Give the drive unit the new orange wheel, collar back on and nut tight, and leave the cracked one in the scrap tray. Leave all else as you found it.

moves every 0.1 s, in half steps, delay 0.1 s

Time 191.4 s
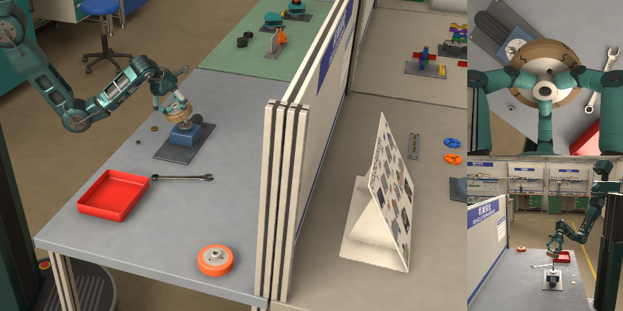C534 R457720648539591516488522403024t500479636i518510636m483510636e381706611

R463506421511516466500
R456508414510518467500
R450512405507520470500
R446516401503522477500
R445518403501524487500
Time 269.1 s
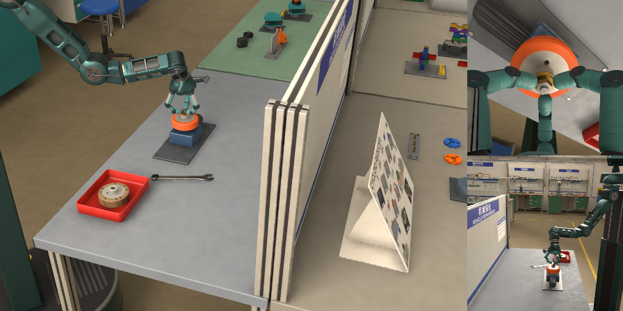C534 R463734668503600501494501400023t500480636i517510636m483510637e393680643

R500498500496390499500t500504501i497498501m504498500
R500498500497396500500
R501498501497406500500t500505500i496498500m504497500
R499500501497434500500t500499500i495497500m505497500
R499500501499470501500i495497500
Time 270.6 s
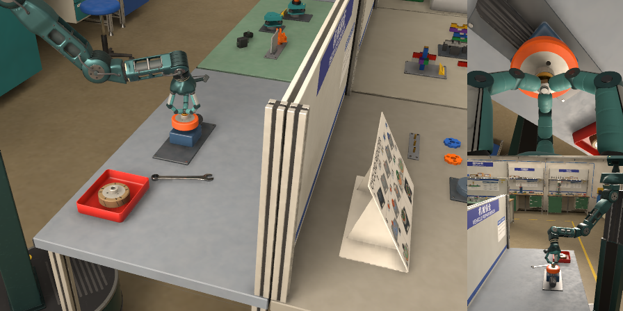C534 R463734668503600501484501401012t500485635i512507636m488507636e395678643

R499498501503616500500
R500498500504616501500
R500498500503602500500t500503498i495497497m506497496
R500498500501558499500t500501499i499499499m502499499
Rt500499500i501500500m499500500
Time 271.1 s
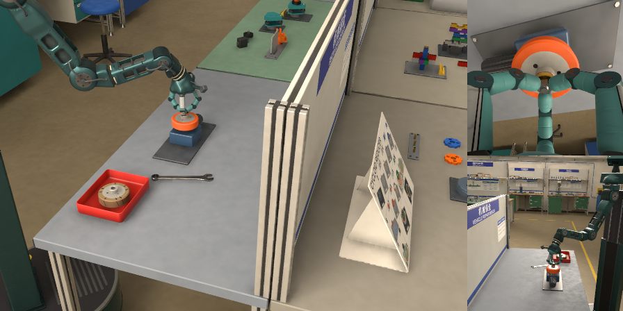C534 R463734668503600501410503457013t500485636i512507636m488507636e382687646

Rt500498500i501501500
R500500500500484500500t500498500i502501500m498501500
R500500500497444500500t500497500i502501500m498501499
R500502500497406500500i503502500m497502499
R500500500497388500500t500498500i503502500
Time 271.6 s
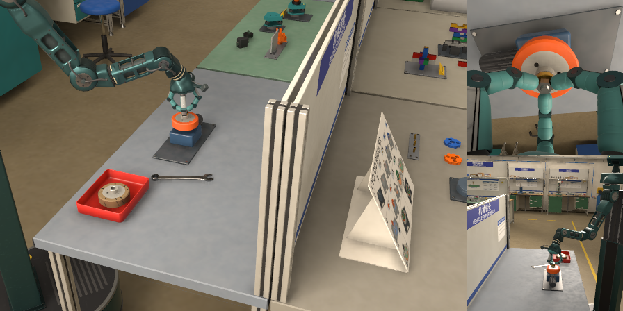C534 R463734668504600500422503437019t500481636i515509636m485509636e382686645

R501500499497384500500m498501500
R501500499496384499500
R501500501497386500500m499501500
R501498501497384500500t500499501
R501498501497388500500t500504501i497498500m503498500
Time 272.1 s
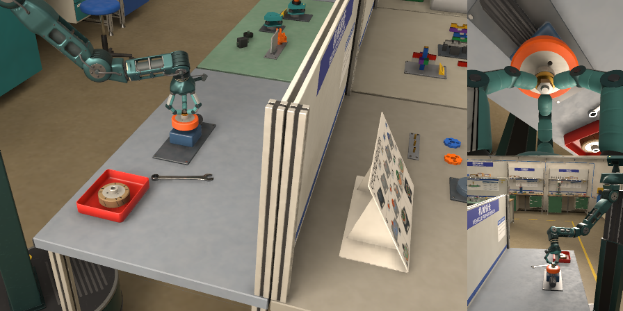C534 R463734668503600501514500401024t500480636i518510637m482510636e396677643

R500498500499396499500t500505500i496497500m504498500
R500500500497406500500t500505500m504498500
R500500500497434500500t500499500i495497500m504498500
R499498501500470500500t500499500i500500499m504498500
Rt500501499i498499499m502499499
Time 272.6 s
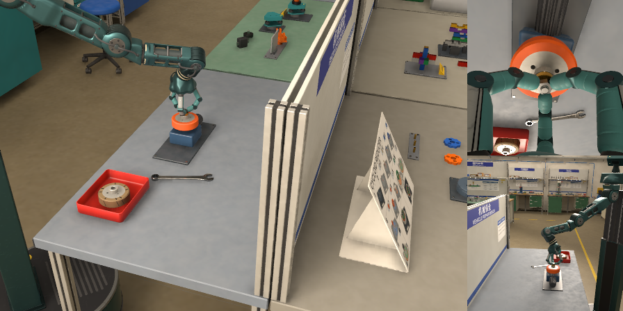C534 R463734668504600501580498440015t500483637i513508637m486508637e412657647

R497500500500500500500t500505497i495497496m504497496
Rt500506496i492496494m507496494
Rt500504498i494497496m505497496
R500500500500502500500i494496496m505497496
R500500500500528500500i493496496m506497496
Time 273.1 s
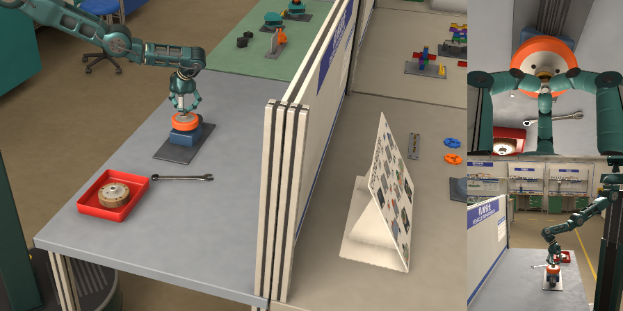C534 R463734668503600501580498441013t500485635i513507636m487507636e413657648

R500500500501562501500i495497497m505497497
R500500500503588500500
R500500500503604500500t500504498i494497496m506497496
R500500500503612500500t500504497i493496495m507496495
R500500500506616500500t500505497i492496495
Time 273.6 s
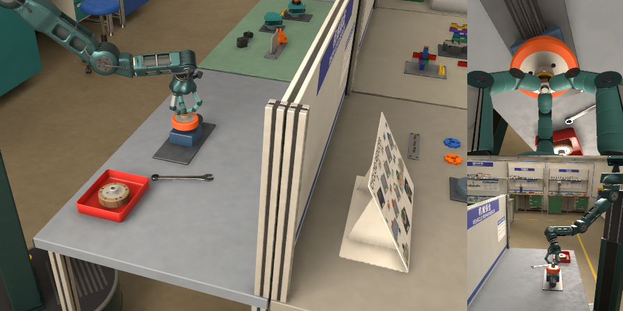C534 R463734668503600500525499403013t500485636i513507636m487507636e402671644

R500500500506616500500
R500500500504616501500
R500500500504614501500
R500500500503614500500
R500500500503602500500t500503498i495498497m505497497
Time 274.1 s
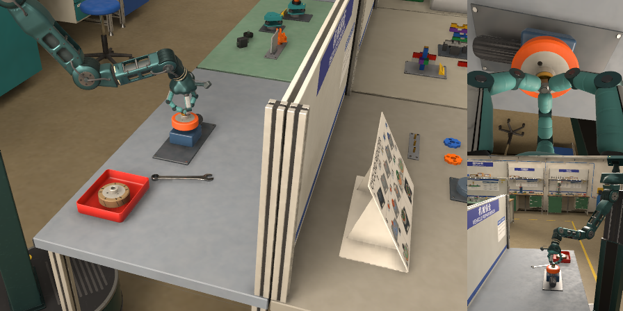C534 R463734668503600501429503430013t500485636i512507636m487507636e386684644

R500498500501558499500t500501499i499499499m501499499
R500500500501518499500t500499500i501500500m499500500
R500500500t500498500i501501500m499501500
R500500500500484500500t500498500i502501500m498501500
R500500500497444500500t500497500i502501500m498501500
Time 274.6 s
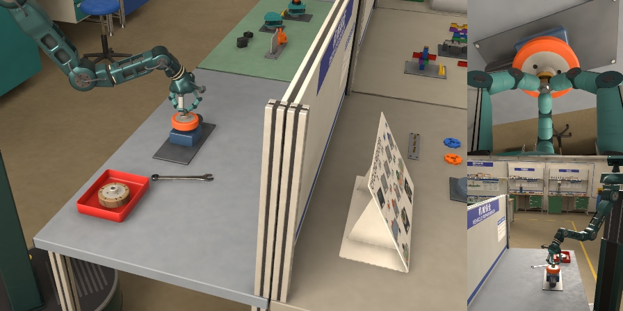C534 R463733668504600501409504458016t500483636i514508636m486508636e381687646

R500502500496406501500t500497500i503502500m497502500
R500500500497388500500i503502500
R501500499499384499500
R501500499499386499500
R501498501496386499500
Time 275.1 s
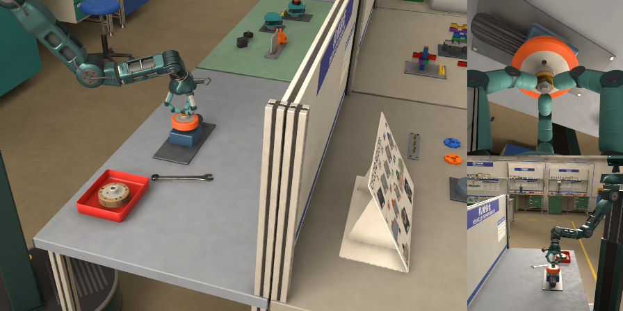C534 R463734668503600501473502404023t500480636i517510636m483510636e389682643

R501498501496384499500t500499501
R501500501497388500500t500504501i497498500m503498500
R500500500497396500500t500505500i496498500m504498500
R500498500497406500500t500505500i496498500m504498500
R500498500497434500500t500499500i496498500m504497500
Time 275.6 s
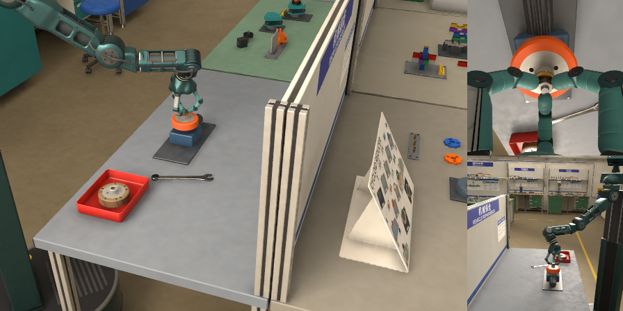C534 R463734668504600501566498425017t500483637i515509636m485509637e407665645

R499498501500470500500i501500500m504497500
R497500500500494500500t500501499i499499499m502499499
Rt500505498i496498497m504498496
R500502500500528500500t500507496i492496495m507496494
R501502501501564501500t500505497m506497495
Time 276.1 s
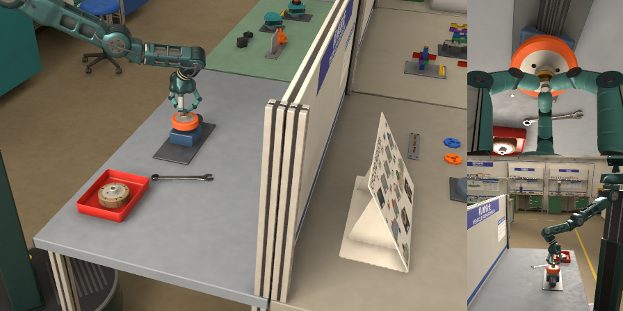C534 R463733668504600501579498439013t500485636i514508636m488507636e412657648

R500502500503588500500t500503498i495497497m505497497
R500500500503604500500t500504498i494497497m506497496
R500500500504612501500t500505497i493496496m507496495
R500502500506616500500i493496495
R500502500504616499500
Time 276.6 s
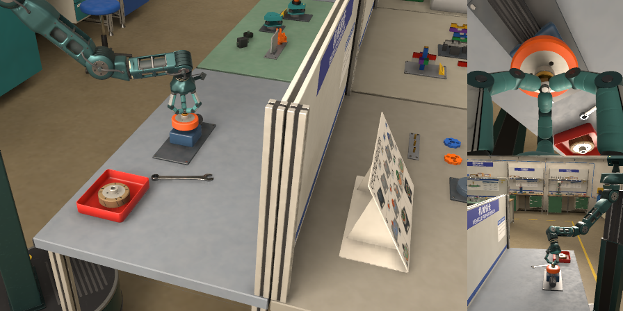C534 R463733668503600501505500400013t500485636i513507636m488507636e398675643

R500502500503616500500i493496495
R500502500504616501500
R500500500506616500500
R500500500504602499500
R501500501503560500500
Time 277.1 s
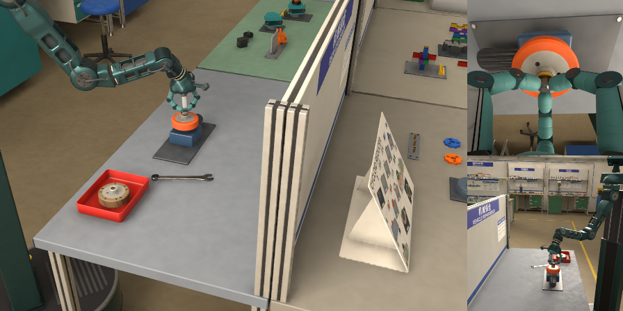C534 R463733668503600501417503445013t500485636i513507636m487508636e383686645

R501502501500522500500
hold
R500502500
hold
Rt500504498i495497497m506497497
Rt500501499i499499499m501499499
Rt500499500i501500500m499500500
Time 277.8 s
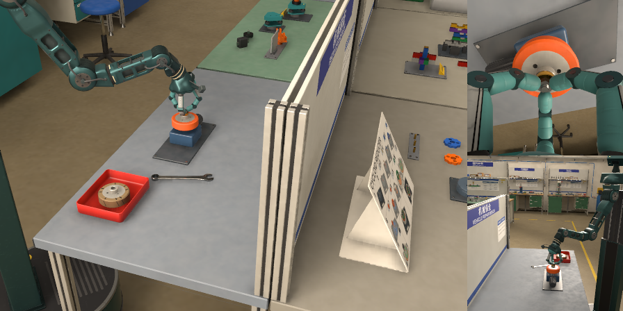C534 R463733668504600501408504460015t500484636i514508636m486508636e381687646

Rt500498500i501501500m499501500
Rt500497500i502501500m498501500
Rt500497500i503502500m497502500
Rt500494500i506503500m494504500
Rm495503500
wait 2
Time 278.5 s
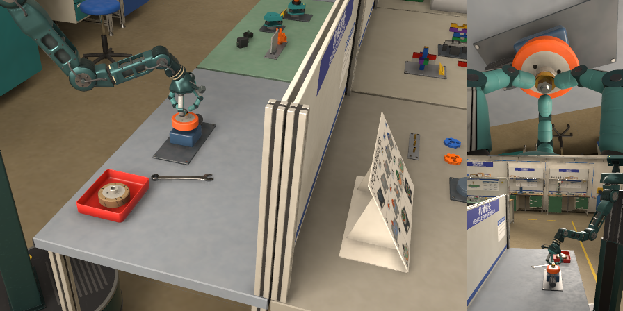C534 R463734668504600501408504460028t500477636i519511636m480511636e381687646

R500498500t500497500i503502500m497501500
R500490500501498501500
R500480500500496503500
R501466499499494504500
R501460499499494504500
R501464501499494504500
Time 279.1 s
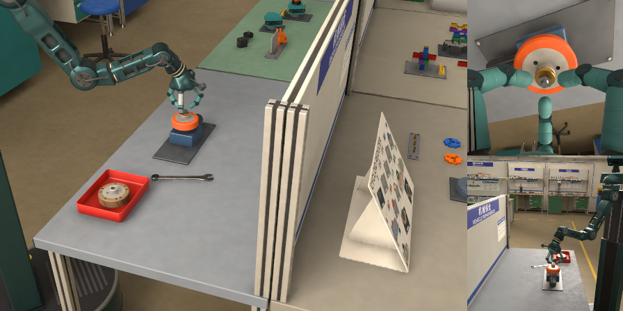C534 R463730668502600501409502458035t500474636i522513636m478513636e383686646

R499478501
R500490500
R500496500
hold
hold
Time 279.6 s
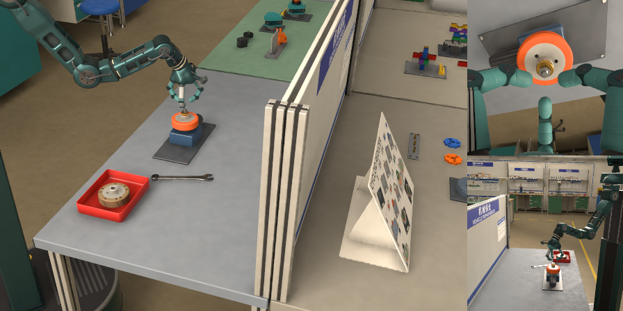C534 R463724668500600500410500456035t500474636i523513636m478513636e385685647

R500498500501500490500
R499494499506500480500
R496492499508500472500
R496490499508500466500
R496490499507500465500
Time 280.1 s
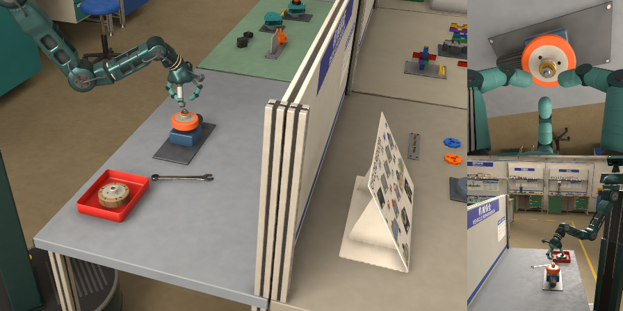C534 R463723668512599504411513456035t500474636i523513636m478513636e379688645

R496490499508500466500
R497492500508500466500
R497492500510500465500
R497492500510500465500
R496492499510500465500
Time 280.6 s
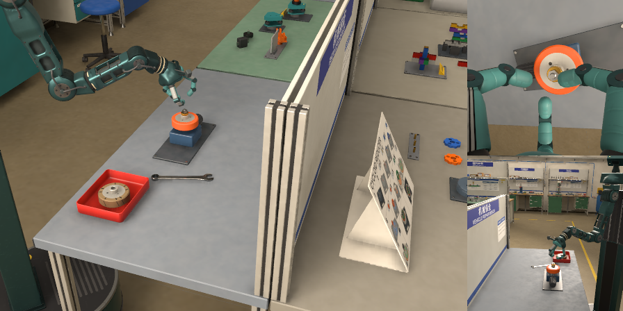C534 R463720668543590511420543458035t500474636i523513636m477513636e362695642

R496490499508500466500
R496492499508500466500
R499492499508500469500
R499496499506500475500
R500496500503500486500
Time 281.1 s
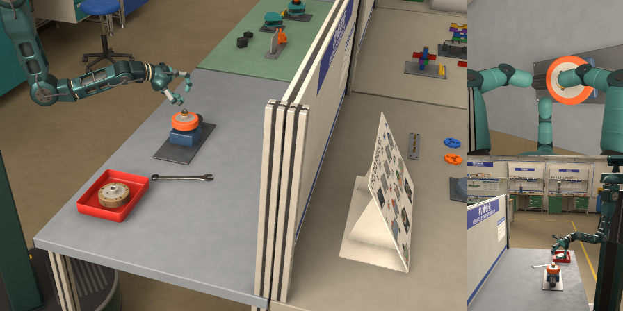C534 R463717668567572518437568462035t500474636i523513636m477513636e349697639

hold
R501498501501500499500
hold
R500502500
hold
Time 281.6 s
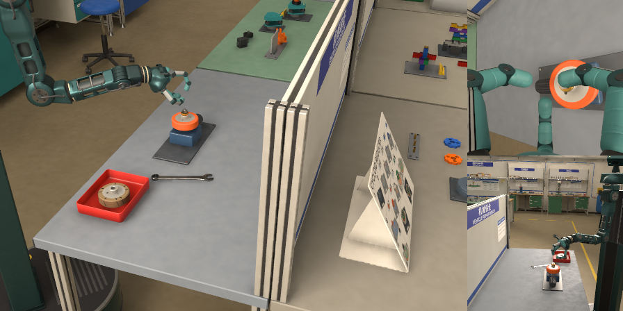C534 R463717668572567519442573464035t500474636i523513636m477513636e347698638

hold
B501500499
B506500490
B516500473
B527499458
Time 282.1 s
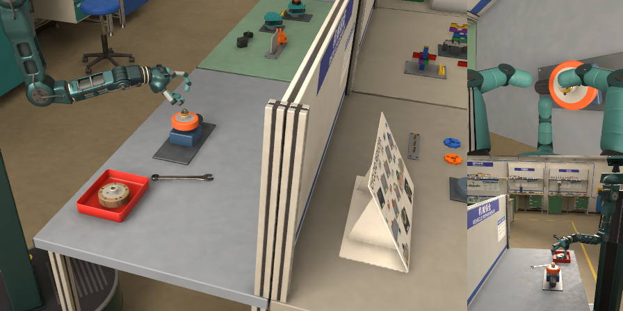C534 R464717666572567518441573465035t500474636i523513636m477513636e348698638

R508504500 B535499453
B537499452
B534500454
B527500464
B515501480
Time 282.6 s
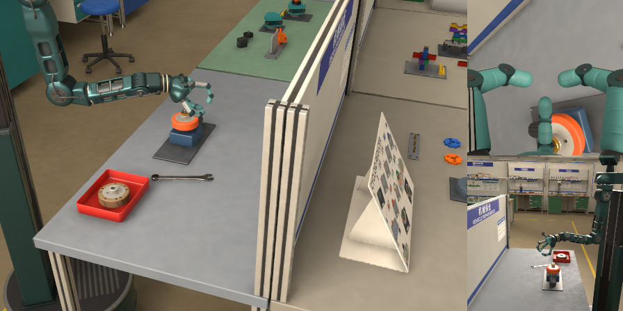C534 R486717644574567503435573477035t500474636i523513636m477513636e365698639

hold
R490494501
hold
hold
R506504500
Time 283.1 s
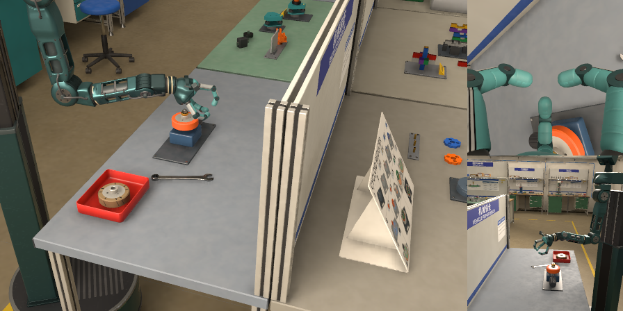C534 R488716640574567501435573479035t500474636i523513636m477513636e369698639

hold
hold
hold
hold
hold
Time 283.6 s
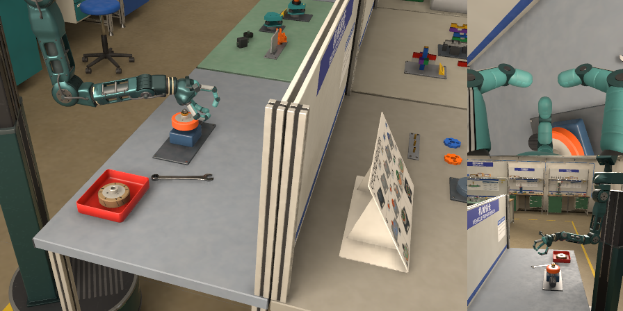C534 R489717639574567501435573479035t500474636i523513636m477513636e369698639

R493510493493496496500 B500500500
R486520483484492493500
R474528475479490490500
R470530470475490489500
R466532466470488490500
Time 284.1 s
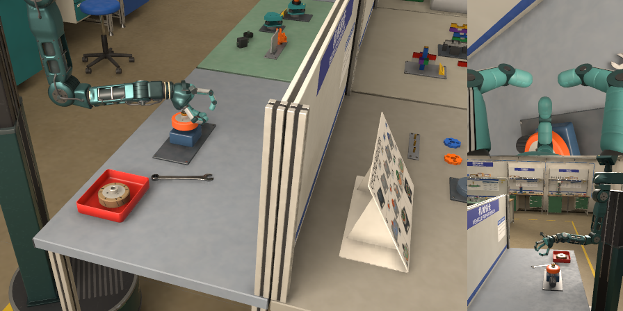C534 R486720637577564498439573470035t500474636i523513636m477513636e365698639

R466534463466486494500
R466536463466486503500
R466538463466486511500
R470534465470486518500
R473530468475488526500
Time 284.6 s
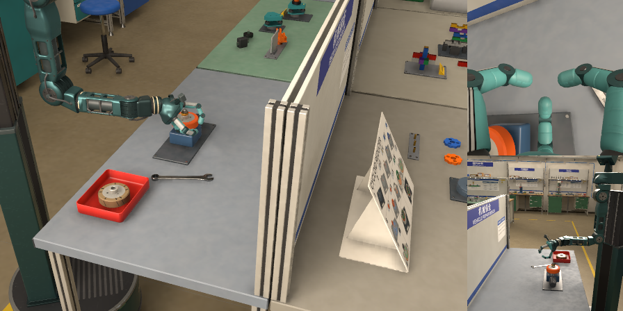C534 R477729627579561490445561443035t500474636i523513636m477513636e359698640

R476526470480488531500
R476524473485488535500
R480522475489490537500
R482520476492490537500
R484518479494490537500
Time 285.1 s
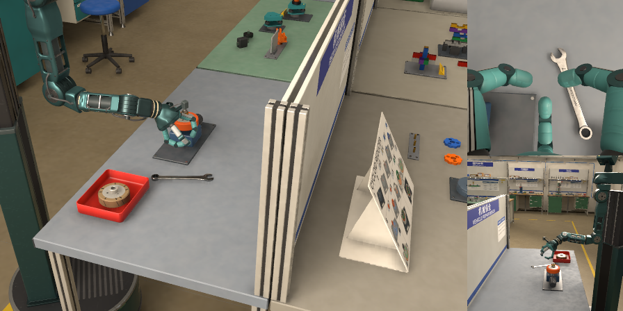C534 R470737619561578486440534428035t500474636i523513636m477513636e363698639

R484518479496490538500
R486516480499490538500
R486516480500488537500
R487516482501488538500
R489516483504490538500
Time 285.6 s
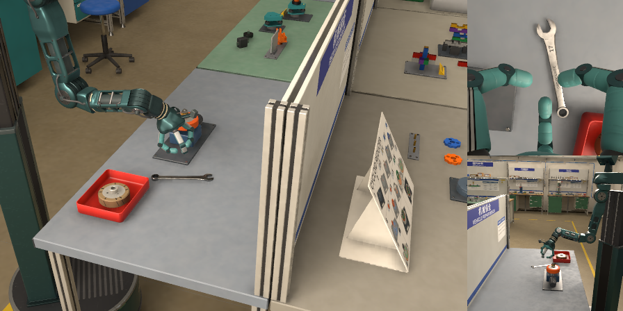C534 R465742614533594488440511421035t500474636i523513636m477513636e375697633

R489514483506490537500
R489514483506490537500
R489516483509488537500
R490516484511490537500
R491514486509492531500
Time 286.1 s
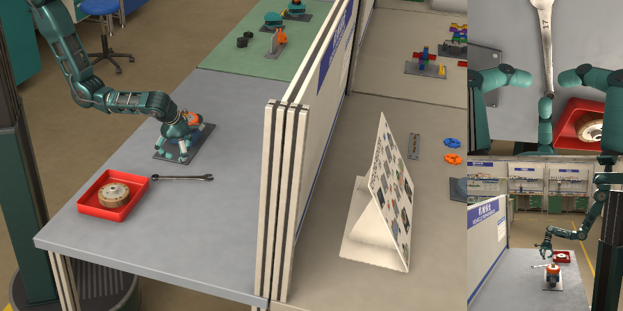C534 R461747609501600494447496415035t500474636i523513636m477513636e391692626

R491510489507494524500
R494504494506496514500
R499500499503498506500
hold
hold
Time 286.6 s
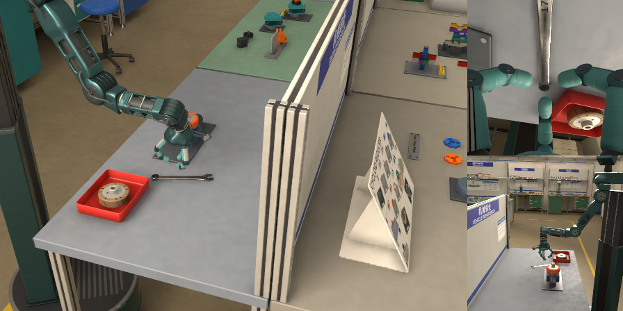C534 R459749607483598500452492412035t500474636i523513636m477513636e401686620

R500502500
R499516501
R497534500
R496550501499502499500
R496560501
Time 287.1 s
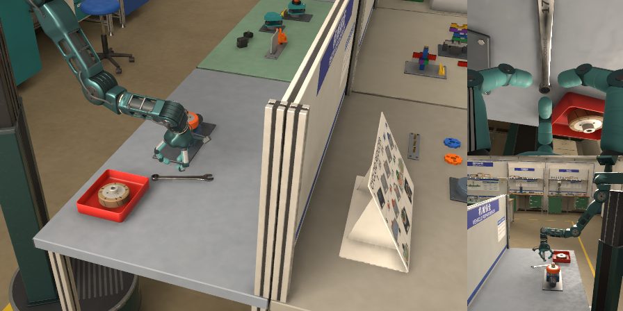C534 R458752607483598500453492412035t500474636i523513636m477513636e401686620

R496558501
R499544499
R500530500
R500518500
R500508500
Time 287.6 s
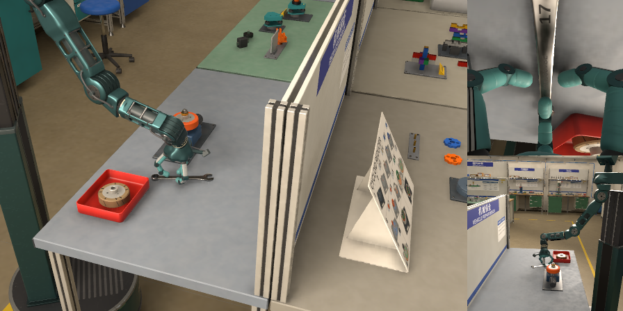C534 R457765607483599500452491413035t500474636i523513636m477513636e403685619

R500506500500502500500
Rm500500502
R501504501500500500500
Rt500504500i498499500m501500502
Rt500510501i493496501m506497502
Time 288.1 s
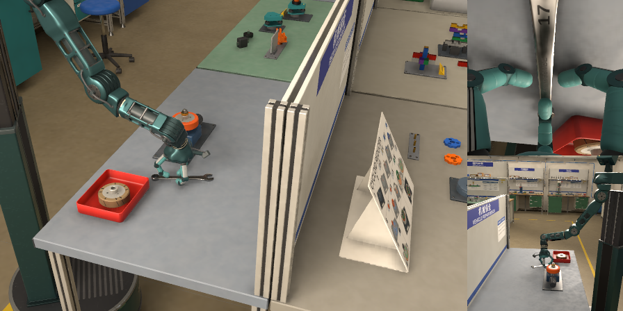C534 R457765607483598500451491413035t500474636i523513636m477513635e403685619

R500506500t500511501i490494501m509495502
Rt500508500i491495500m509495501
Rt500499500m505497502
Rt500496499i500500499m503498502
Rm502499502
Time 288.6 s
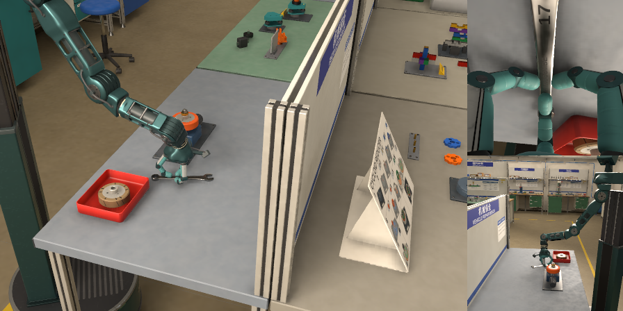C534 R457765607483599500451491413017t500483637i515509638m485508634e403684619

Rt500503498i495497497m501500501
Rt500509495i488493492m507496496
Rt500513493i483490487m512493492
Rt500510494i486492489m509495494
Rt500506497i490494494m502499500
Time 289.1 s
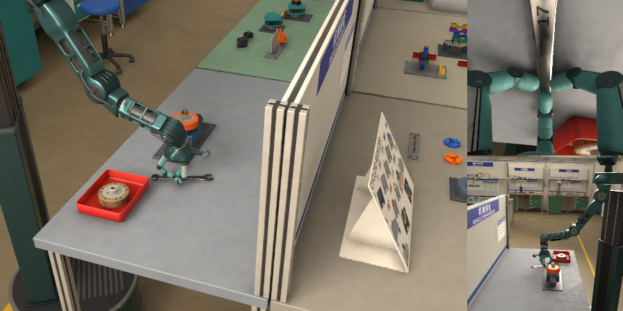C534 R458766607483599500451491413011t500483635i513508635m492505631e403685619

Rt500504499i493496497m494503505
Rt500502500i496498499m491505507
hold
Ri495497498m497502502
hold
